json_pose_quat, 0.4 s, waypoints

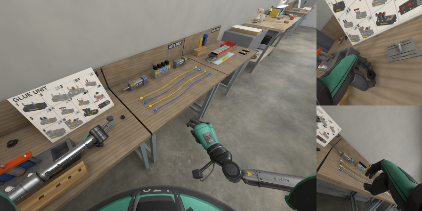R 365 -168 184, 70 11 -71, 65 31 69, 19, tips 15 30 124, 24 64 125, 6 64 125, -10 40 66, -22 39 59. L 380 336 18, 1 0 -100, -32 -95 0, 32, tips 15 -23 125, 24 -69 126, 6 -71 125, -10 -40 66, -21 -39 60. Base. Head -2 47. Camera 82 -3 657, 68 -2 -74, -3 -100 0
{"right": {"position": [0.365, -0.168, 0.184], "rotation": [0.278, 0.527, 0.759, 0.263], "gripper": 0.019, "thumb": [0.015, 0.030, 0.124], "index": [0.024, 0.064, 0.125], "middle": [0.006, 0.064, 0.125], "ring": [-0.010, 0.040, 0.066], "little": [-0.022, 0.039, 0.059]}, "left": {"position": [0.380, 0.336, 0.018], "rotation": [0.001, -0.987, 0.160, -0.003], "gripper": 0.032, "thumb": [0.015, -0.023, 0.125], "index": [0.024, -0.069, 0.126], "middle": [0.006, -0.071, 0.125], "ring": [-0.010, -0.040, 0.066], "little": [-0.021, -0.039, 0.060]}, "base": [0.000, 0.000, 0.000], "head": [-0.032, 0.822]}

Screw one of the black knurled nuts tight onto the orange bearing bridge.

{"right": {"gripper": 0.020, "little": [-0.021, 0.039, 0.059]}, "left": {"gripper": 0.018, "thumb": [0.015, -0.028, 0.124], "index": [0.024, -0.062, 0.125], "middle": [0.006, -0.063, 0.125], "ring": [-0.010, -0.040, 0.065]}}
